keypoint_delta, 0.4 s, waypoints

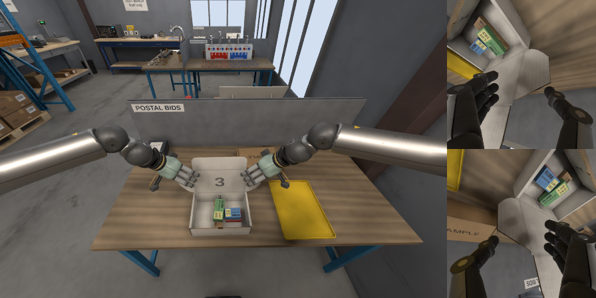R 126 518 426, -44 85 30, -73 -14 -67, 79, tips 0 -49 145, 23 48 147, 0 48 147, -23 48 147. L -154 518 419, 41 85 33, -77 14 62, 79, tips 0 49 145, 23 -48 146, 0 -48 146, -23 -48 147. Base. Camera 741, 0 67 75, 100 0 0

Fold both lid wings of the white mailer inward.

R483502500504503491505501507t500506500i500498500m500498500r500498500 L514500498490504488490503515t500496500i500504500m500505500r500504500 B500500500
